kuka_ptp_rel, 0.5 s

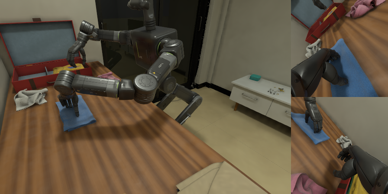R joints 102 55 -73 124 71 -82 52, 480 -165 152, 0 0 -100, 96 29 0, 44, tips 15 17 125, 21 76 125, 4 77 125, -13 77 121, -28 79 109. L joints 83 30 -65 69 101 -77 -57, 592 115 20, 0 -1 -100, -1 100 -1, 80, tips 15 1 124, 21 -94 125, 4 -94 125, -13 -95 122, -28 -94 107. Torso joints 168. Base. Camera 652 851 471, -47 -72 -51, -84 54 0

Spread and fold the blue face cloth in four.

R: GRIP(44.6)
L: PTP_REL {A1 -0.84, A2 2.06, A3 -0.15, A4 4.80, A5 -2.79, A6 4.28, A7 8.58}
L: GRIP(80.2)
L: SET_thumb({thumb_x 1.0, thumb_y 0.7, thumb_z 0.0})
L: SET_middle({middle_x -1.0, middle_y -1.0, middle_z -0.1})
